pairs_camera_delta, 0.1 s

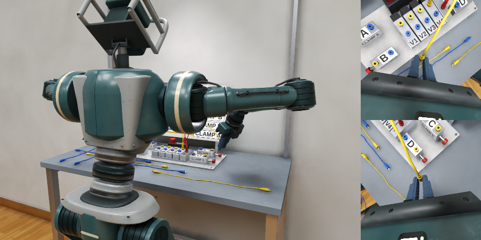R 183 111 1206, -26 78 56, 82 -12 56, 10. L -176 89 1350, 46 83 30, 28 18 -94, 10. Base. Camera 462, -1 -98 -19

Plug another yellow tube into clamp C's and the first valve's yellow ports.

R: position x=-2 y=-6 z=+46 rotation rx=+4.4 ry=+8.3 rz=+4.1 grip=-10 | L: position x=+13 y=-3 z=+25 rotation rx=+1.9 ry=-11.9 rz=-6.9 grip=-10 | base forward=+0 left=+0 turn_left=+0.0
